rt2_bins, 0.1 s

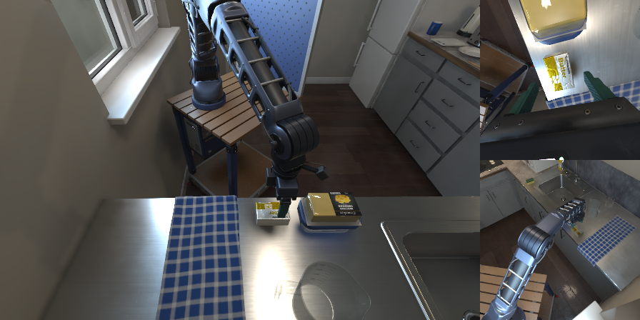R 506 690 107, 0 1 -100, 71 70 0, 89. Camera 825 846 619, -49 -48 -72, -70 71 0

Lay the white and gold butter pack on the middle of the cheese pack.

0 129 127 120 128 128 128 56
